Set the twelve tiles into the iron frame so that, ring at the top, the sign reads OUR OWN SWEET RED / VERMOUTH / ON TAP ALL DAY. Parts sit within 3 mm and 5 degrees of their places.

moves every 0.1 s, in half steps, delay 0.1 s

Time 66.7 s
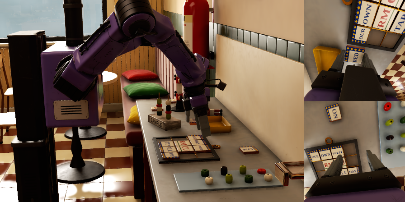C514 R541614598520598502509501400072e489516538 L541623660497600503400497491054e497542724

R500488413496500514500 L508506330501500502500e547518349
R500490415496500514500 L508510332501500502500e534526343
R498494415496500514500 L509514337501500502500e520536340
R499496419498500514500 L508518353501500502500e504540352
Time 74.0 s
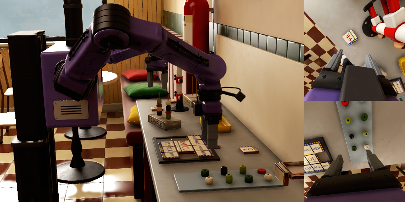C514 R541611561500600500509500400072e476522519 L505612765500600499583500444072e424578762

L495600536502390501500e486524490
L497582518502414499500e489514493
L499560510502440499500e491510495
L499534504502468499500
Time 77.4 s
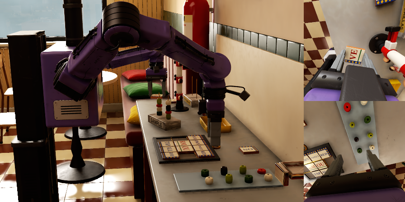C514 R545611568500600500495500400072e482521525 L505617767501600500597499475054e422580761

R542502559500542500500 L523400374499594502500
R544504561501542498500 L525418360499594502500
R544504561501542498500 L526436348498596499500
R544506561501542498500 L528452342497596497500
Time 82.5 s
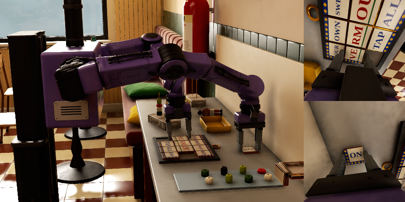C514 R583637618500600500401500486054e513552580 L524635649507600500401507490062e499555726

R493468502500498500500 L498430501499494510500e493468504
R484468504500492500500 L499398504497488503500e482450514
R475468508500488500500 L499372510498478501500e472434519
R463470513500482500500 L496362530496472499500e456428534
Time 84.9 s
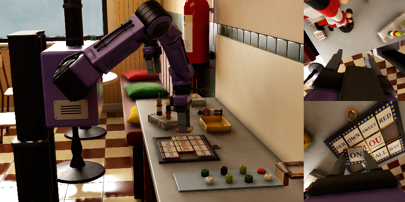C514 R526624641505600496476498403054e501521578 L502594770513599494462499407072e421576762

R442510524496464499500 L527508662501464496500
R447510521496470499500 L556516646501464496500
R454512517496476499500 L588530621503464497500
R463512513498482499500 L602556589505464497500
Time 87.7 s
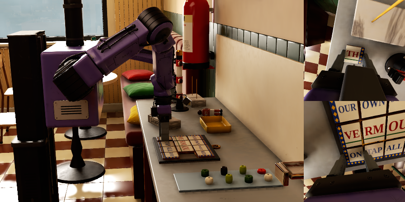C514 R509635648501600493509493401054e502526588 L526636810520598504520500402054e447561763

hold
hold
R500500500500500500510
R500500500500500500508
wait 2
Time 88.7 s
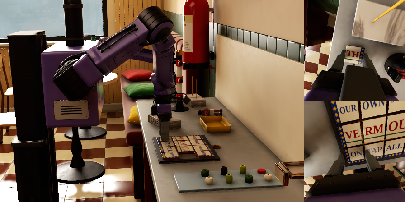C514 R509633649501600497509497400062e502525587 L526635810520598504520500402054e446561763

R502468492 L499396498
R504468485 L494368498500502500500
R506466477 L480354497
R509464465 L459350491
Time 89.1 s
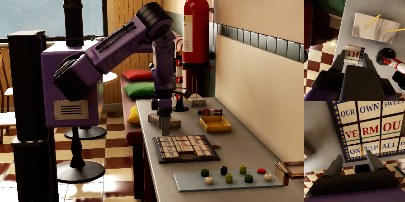C514 R510628647500600500509500400072e501522581 L526616810521598504520500402054e443560764

R514466456 L431370473499502502500
R516468446e487474447 L407400446e426560497
R516472440e486476444 L401436413499504502500
R515474438e484478442 L413462384
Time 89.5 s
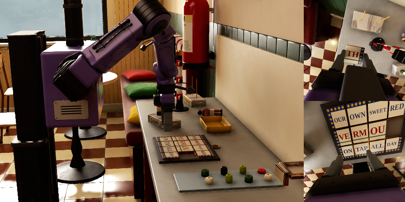C514 R512622639500600500509500400072e500518573 L513594804521598504519500402054e434566764

R515478436e485484440 L440480360
R516482434e484486442 L465490344
R514484433 L486496337498502501500
R512486433 L497500334498504501500
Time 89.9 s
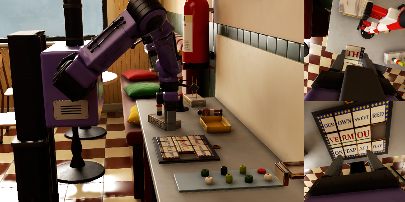C514 R515618628500600500509500400072e497515562 L503590780521598505518501402054e421577761

R510486432 L505502334
R510488432 L514502332498504501500
R510490432 L520500333500504500500
R508490432 L524502333
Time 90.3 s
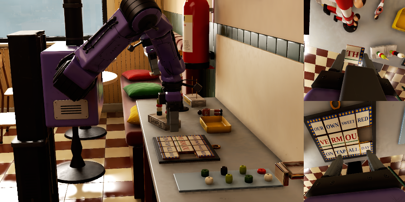C514 R516615616500600500509500400072e493513551 L504590751521598505516501401054e418576761

R506490431 L527502336501502498500
R502492430 L530502334
R500494432 L532500335501504498500
R502494432e462498450 L532502335
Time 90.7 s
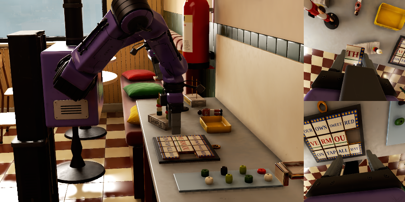C514 R517614603500600500509500400072e488513540 L509590723522597506516503401054e429567764

R500494432 L534502335
R498494431 L533502337500502500500
R496494431 L533502337501504498500
R494494430 L534502335
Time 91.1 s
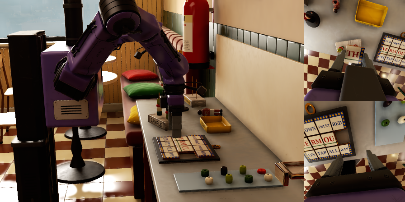C514 R517613591500600500509500400072e480514531 L514590694523597507514504401054e453550761

R491494431500502500500 L534502335
R489496431 L534502335499502498500e628428379
R489496433 L531504337501504498500e616446368
R487496432 L530506334e604460358
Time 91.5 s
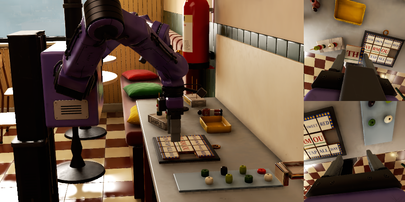C514 R515612579500600501509501400072e471516521 L520590666524597508513505401054e477533743

R487496434e446528453 L528508340e586472355
R485498438498498501500e455572430 L525510351499502498500e568482363
R486498444e462646401 L521514361e554494369
R486498444e463716397 L518520364501504498500e543504369
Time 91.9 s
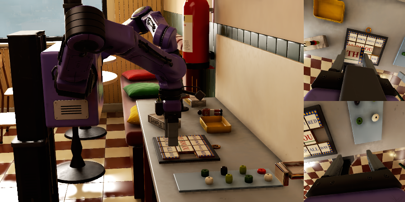C514 R512611567500600500509500400072e461522511 L525591639525596509512506401054e493527718

R486498443 L516528362e536512365
R483500440498502499500e456746463 L513552365e532530366
R481500439e450698493 L510580376501502498500e529550375
R475502437e440632507 L504614408e527566400
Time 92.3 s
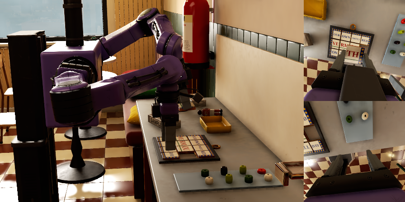C514 R510611558501600501510501401072e454562497 L528598615525596510511507401054e499528694

R475500437498504501500e436570508 L501636442e523574430
R477500440e438538506 L498636470498502499500e520572458
R479498447 L497622487e516564477
R481498454 L497590495e512550487
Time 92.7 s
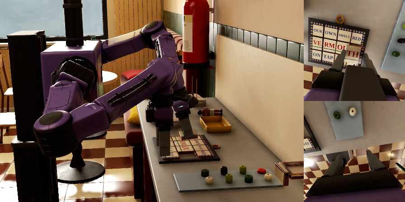C514 R506611547500600501509501400072e443581498 L528620605526596510510508401054e503540680

R483498462 L498562499
R486500467 L498534499
R487500472 L498518499
R489500478 L498508499500502500500
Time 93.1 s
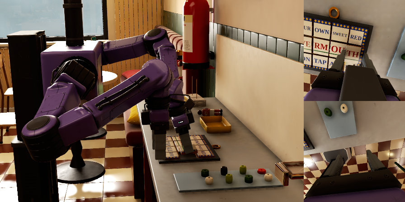C514 R503611540500600500509500400072e436584499 L528630605526596510509507401054e505547678

hold
L499502502
hold
hold
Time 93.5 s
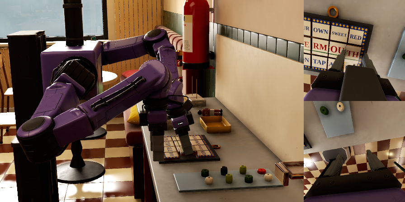C514 R502611538500600500508500400072e433585500 L528631605526596510509507401054e505548677

L500510500
L499518502502500501500
hold
L498508499
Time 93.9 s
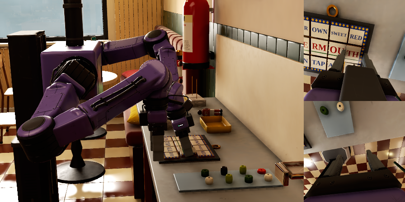C514 R502611538500600500508500400072e433585500 L528633605526596510509508401054e505548677

L497502495
L495500495
L497502497500500506500
L500504500501500513500
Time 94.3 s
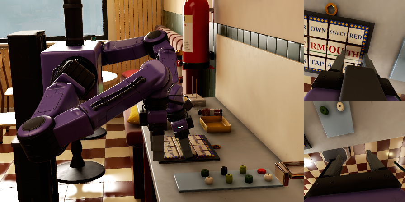C514 R502611538500600500508500400072e433585500 L528634605526596510509508401054e505549676

L502506501501500513500
hold
L500500500
hold
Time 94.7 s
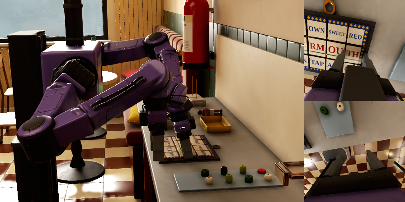C514 R502611538500600500508500400072e433585500 L528635605520597511508509401054e505550676

hold
L500500500500500500510
L500500500500500500508
hold
hold
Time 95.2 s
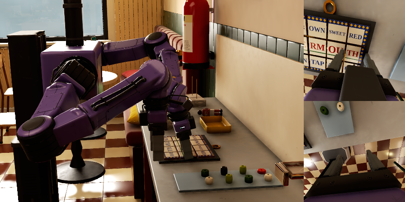C514 R502611538500600500508500400072e433585500 L528634605520597511508509401062e505550676

L500494500494500500500
L501482496484500498500
L501458498482500499510e505488545
L499432502487500503500e501478542
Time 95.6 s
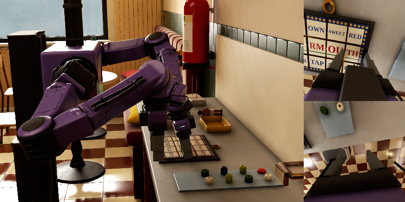C514 R502611538500600500508500400072e433585500 L528633604520598507508506400062e506550678

L497402518493500511500e496460545
L494376538497498518500e489442557
L490376568498498522500e485442579
L486398598498498524500e483458601
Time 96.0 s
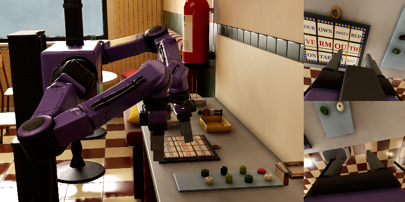C514 R502611538500600500508500400072e433585500 L528618607516599501508500400072e505543687

L486432606498500522500e483476603
L488466592499500518500e484490585
L492486562501500513500e487498555
R501500498
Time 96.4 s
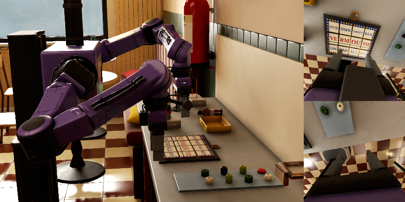C514 R502611539500600500508500400072e433585500 L526604623503600499509499400072e503538704

L499500510
hold
hold
L499500502
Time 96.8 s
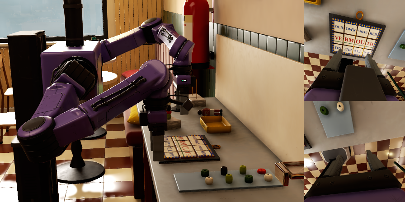C514 R502611538500600500508500400072e433585500 L525603627500600500509500400072e502538707

hold
hold
hold
hold
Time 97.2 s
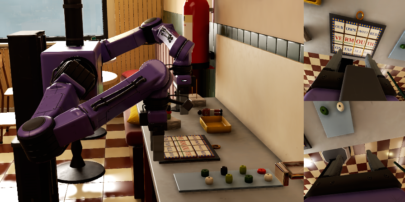C514 R502611538500600500508500400072e433585500 L525603627500600500509500400072e502538707

hold
hold
hold
hold
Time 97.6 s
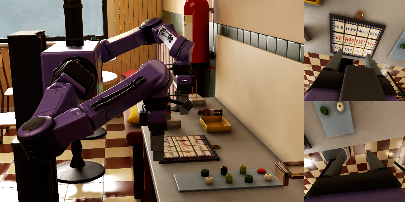C514 R502611538500600500508500400072e433585500 L525603627500600500509500400072e502538707

done
